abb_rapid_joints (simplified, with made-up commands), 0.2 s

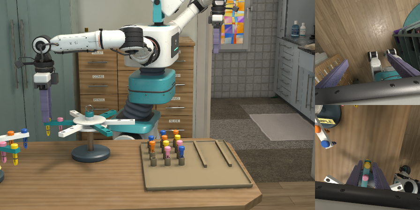R joints 153 70 33 89 73 86 -1, -212 -616 147, 0 0 -100, -21 98 0, 33. L joints 139 48 -101 117 130 -98 69, 320 190 292, 0 0 -100, 0 -100 0, 128. Torso joints 356. Base. Camera 495 -2139 620, -19 95 -25, 98 20 0
T_ROB_R: MoveAbsJ [152.6,70.4,33.4,89.1,72.8,85.7,-0.8], v10, fine, tool0;
T_ROB_R: g_MoveTo 33.5;
T_ROB_L: MoveAbsJ [138.8,48.3,-101.4,117.2,130.1,-98.3,68.6], v10, fine, tool0;
T_ROB_L: g_MoveTo 128.0;
Set_torso [356.3];
Set_base [0.0,0.0,0.0];

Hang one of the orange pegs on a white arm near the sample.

T_ROB_R: MoveAbsJ [152.6,69.5,31.0,88.6,72.0,88.3,-0.5], v100, fine, tool0;
Set_base [-0.1,0.0,0.0];
